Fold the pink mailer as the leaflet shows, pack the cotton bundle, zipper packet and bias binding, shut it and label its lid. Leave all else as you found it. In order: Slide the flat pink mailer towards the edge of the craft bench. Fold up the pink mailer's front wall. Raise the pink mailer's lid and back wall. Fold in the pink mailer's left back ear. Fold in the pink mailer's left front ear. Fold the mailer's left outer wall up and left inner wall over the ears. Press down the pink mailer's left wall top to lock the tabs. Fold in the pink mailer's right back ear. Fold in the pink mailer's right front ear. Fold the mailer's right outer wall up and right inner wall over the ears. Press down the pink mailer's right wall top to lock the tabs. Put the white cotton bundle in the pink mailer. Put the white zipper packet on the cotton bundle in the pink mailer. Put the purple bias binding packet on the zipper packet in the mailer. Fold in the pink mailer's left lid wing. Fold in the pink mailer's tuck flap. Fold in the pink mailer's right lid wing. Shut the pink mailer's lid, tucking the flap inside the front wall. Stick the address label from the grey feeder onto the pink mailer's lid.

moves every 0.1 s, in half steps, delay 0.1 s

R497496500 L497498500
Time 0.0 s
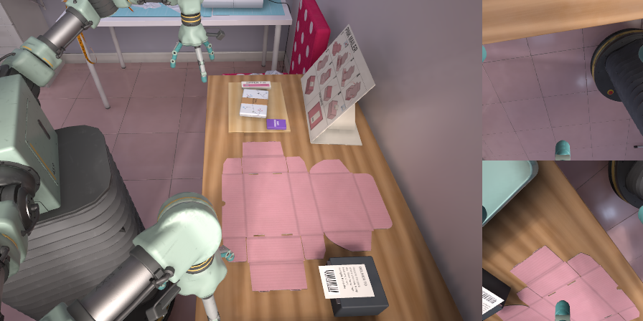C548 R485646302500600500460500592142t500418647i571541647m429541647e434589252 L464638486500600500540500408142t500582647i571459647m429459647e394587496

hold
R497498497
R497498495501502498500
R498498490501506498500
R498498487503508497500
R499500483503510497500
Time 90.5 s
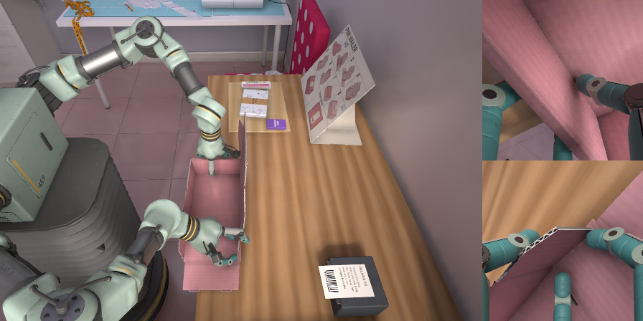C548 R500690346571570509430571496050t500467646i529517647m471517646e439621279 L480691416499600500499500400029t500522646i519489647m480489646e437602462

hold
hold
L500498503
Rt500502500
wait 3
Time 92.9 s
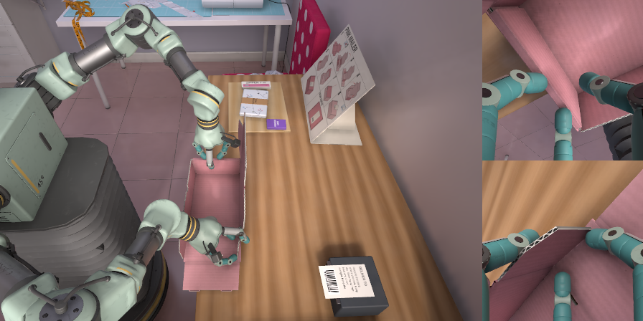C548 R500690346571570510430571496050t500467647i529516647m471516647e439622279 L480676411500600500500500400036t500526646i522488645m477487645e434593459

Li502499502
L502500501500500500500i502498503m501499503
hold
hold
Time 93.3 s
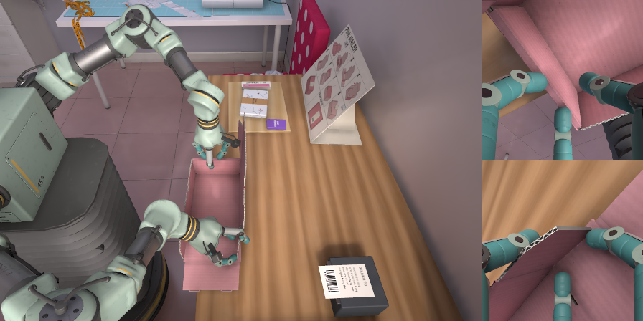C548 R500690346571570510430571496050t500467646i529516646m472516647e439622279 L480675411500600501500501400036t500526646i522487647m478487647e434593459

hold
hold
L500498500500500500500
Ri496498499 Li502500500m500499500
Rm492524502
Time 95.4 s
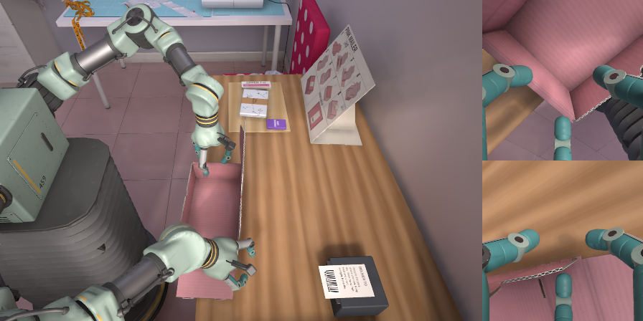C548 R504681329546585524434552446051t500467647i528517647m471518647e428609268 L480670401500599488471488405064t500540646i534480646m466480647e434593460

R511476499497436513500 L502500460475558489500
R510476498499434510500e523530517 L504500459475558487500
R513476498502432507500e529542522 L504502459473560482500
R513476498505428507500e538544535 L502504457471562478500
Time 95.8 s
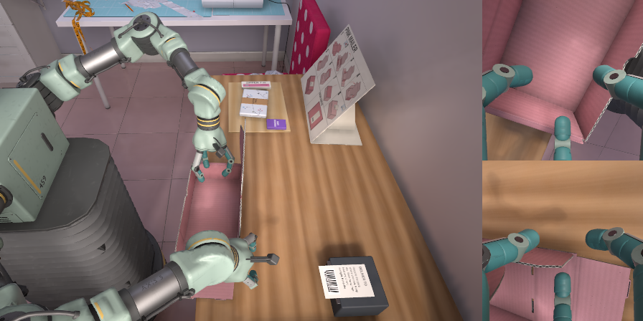C548 R506677329527589537456546422050t500467647i529517647m471517647e430610270 L481670393500596473437479425064t500540646i534480646m466480647e436599463

R512482502509430505500e544538547 L503522466473556480500
R509494511510440503500 L502552479482540485500
R508516522507458501500 L503578497489522491500
R506540534503478500500 L499590510
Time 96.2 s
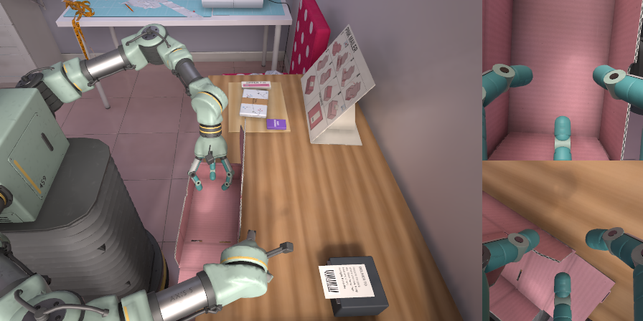C548 R508675330506587549489549414050t500467647i529517647m471517647e436617277 L482676387499591459415478452064t500540646i534480646m466480647e438608465

R503542531501492498500 L498578514
R499526520 L497554510
L496532505
L496524502
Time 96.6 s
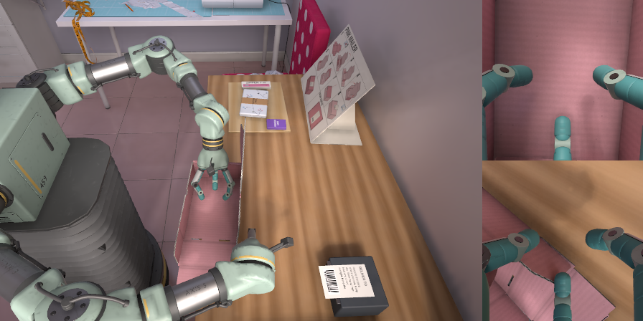C548 R509681334503586550495550414050t500467647i529517647m471517646e440621282 L482689389500591458414478454063t500540646i534480646m466481646e440618467

L496524502
Lm496498502
Lm493496503
Lm491494504
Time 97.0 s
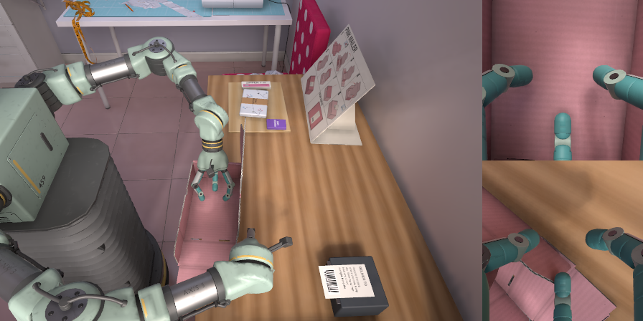C548 R508681334503586550495550414050t500467647i529517647m471517646e440622282 L482691389500591459414480454059t500540646i534480646m472484644e440619467

Lm489493504
R499498502 Lm487492504
R493512496500504500500 Lm486491504
R480536486500508500500 Lm485490505
R460546479502518507500 Lm483489505
R442534482504528517500 Lm482489505
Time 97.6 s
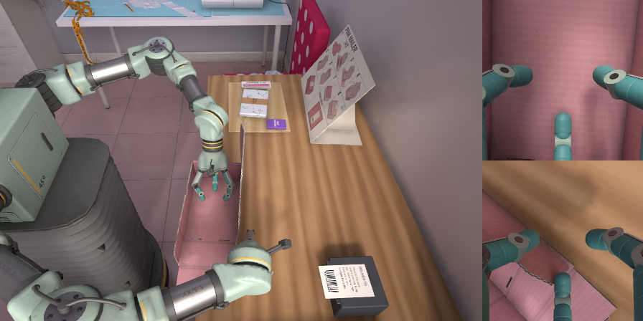C548 R507684333504587550493550414050t500467647i529517647m471516646e439623280 L482691389500591459414480454059t500540646i534480646m472484644e440619467

R429516495512530520500 Lm481488505
R424506512519524518500 Lm480487505
R430504530522512505500 Lm479486504
R443506546524502487500 Lm478485504
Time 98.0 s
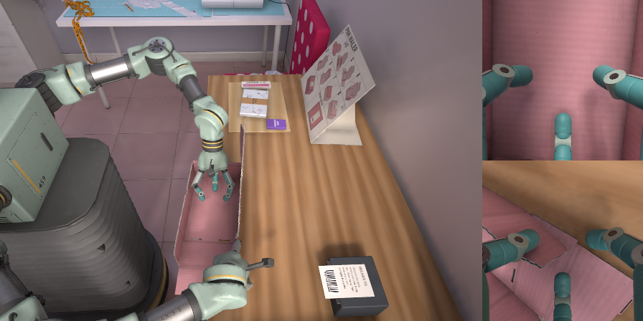C548 R496689332504584555473554420050t500467647i529517647m471516646e431626268 L482690389500591459414480454060t500540646i534480646m471484645e440619467

R459506555522504474500 Lm477485504
R471504556516514472500 Lm476484504
R480500554510526479500 Lm475484504
R487498547506534490500 Lm475483503
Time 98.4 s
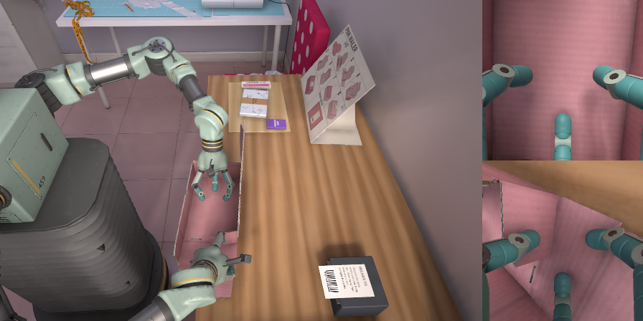C548 R488690340517575564477566429050t500468646i529517647m471516646e424631260 L482690389500591459414480454060t500540646i534480646m470483645e440619467

R492498540503538497500 Lm474483503
R495498537500540500500e516482516
R498498540500542500500e520502520 Lm473482502
R503498539502542501500e524524521 Le503510497
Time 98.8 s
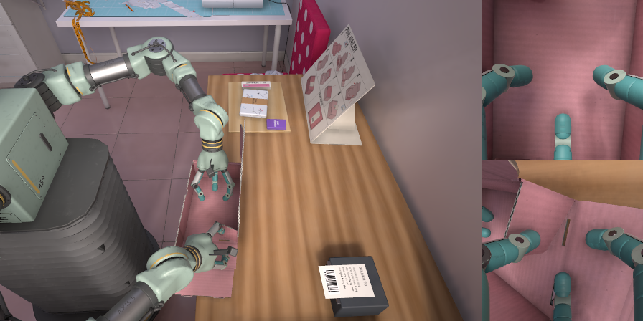C548 R486690348534572560465569437049t500468646i529517647m471516646e424628260 L482690388500591459414480454061t500540646i534480646m469483646e440619467

R505498528502532501500 Lm472482502
R505496512500514500500 Lm472481502
R501500490498490499500t500498501 Lm472481501
R497500476500470500500 Lm471481501
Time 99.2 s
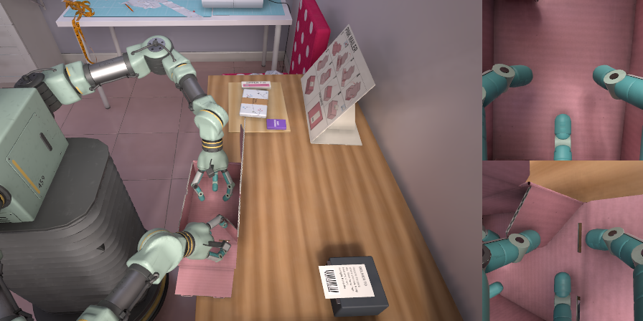C548 R487690353545572553453569446049t500468646i529517647m471516646e427631263 L482690388500591459414480454061t500540646i534480646m469482646e440617466

R498498465499462502500
R502496460500460503500t500499500 Lm470481501
R504496461499462504500 Lm470481501
R505494457498460509500e498524496
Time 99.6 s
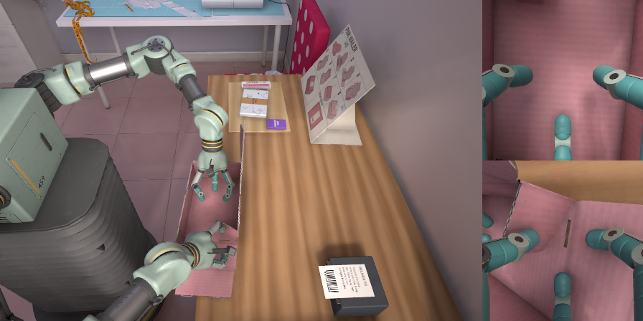C548 R486690348535573559463569438050t500467647i529517647m471516646e424628260 L482690388500591459414480454062t500540646i534480646m468482646e440617466

R503490450496460515500e508522506 Lm470480500
R490478450494468519500t500501500e505504504
R469466456493482520500e495482496 Lm469480500
R449458467491492514500e479472482
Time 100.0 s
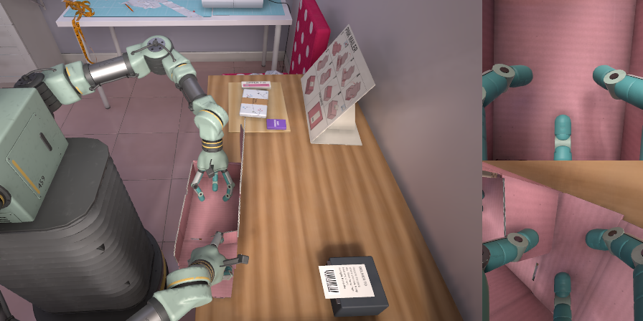C548 R486689338512576564475565428050t500466647i529517647m471516646e423631260 L482690388500591459414480454062t500540646i534480646m468482646e440617466

R435464481490494502500e461470469 Lm470479500
R427470491491490492500
R425472499495488488500 Lm469479500
R425474499495488488500
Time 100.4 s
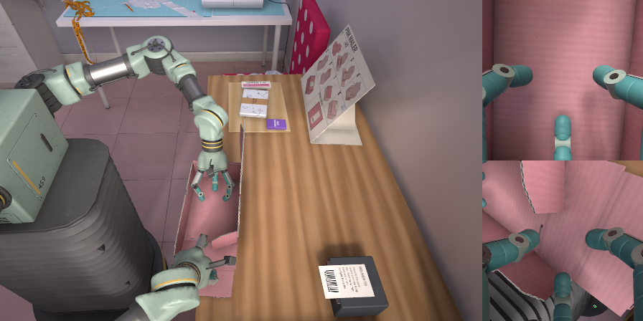C548 R475682333507579561477560424050t500467647i529517647m471516646e417626254 L482690388500591459413480454062t500540646i534480646m468481645e440618466

R425476502495488488500
R422484505495490490500
R422494512
R439502514
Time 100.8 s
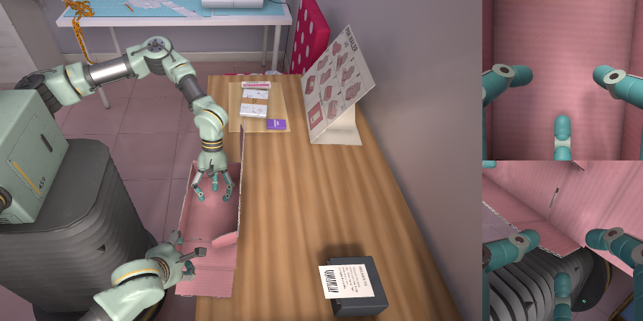C548 R461678333509581558487559420050t500467647i529517647m471516646e408625248 L482690388500591459413480454062t500540646i534480646m468481645e440618466

R467500508
Lm468479499
hold
hold
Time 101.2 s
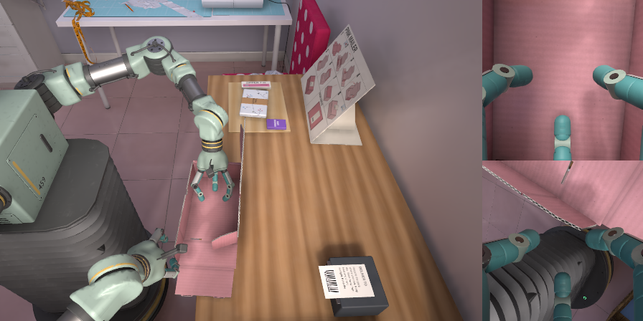C548 R453678334509581558488559420050t500467647i529517647m471516646e404625246 L482690388500591459413479454062t500540646i534480646m468481645e440618466

hold
Lm468479500
R502500504
hold
R502500504
hold
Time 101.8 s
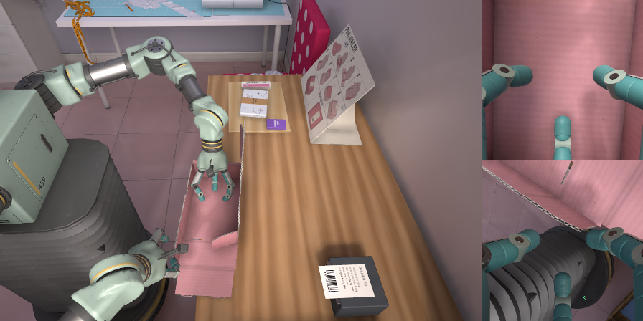C548 R454679334508581558488559420050t500467647i529517647m471516646e404625246 L482690388500591458413479454063t500540646i534480646m467481645e440618466

hold
R500526503
R503552503 L496522507
R518560500
R539546497 Lm469480500
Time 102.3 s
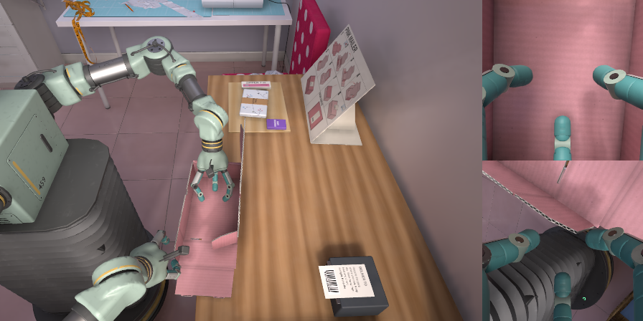C548 R454683334508581558488559420050t500467647i529517647m471516646e405627247 L482690388500591458413480454063t500540646i534480646m467481645e440618466

R557526501504498498500
R567512507511498496500
R567504523518496497500
R563502537518492497500
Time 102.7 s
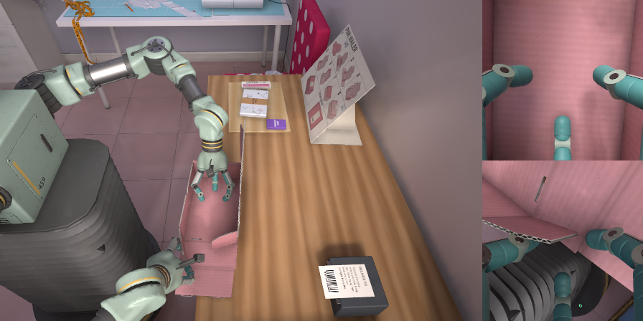C548 R461689334508580560489560421050t500467647i529517647m471516646e410630249 L482690388500591459413480454063t500540646i534480646m467481645e440618466

R553500555515484497500
R540498568510476498500t500499500
R519498576506468500500t500498500e569504558
R502498575502466501500
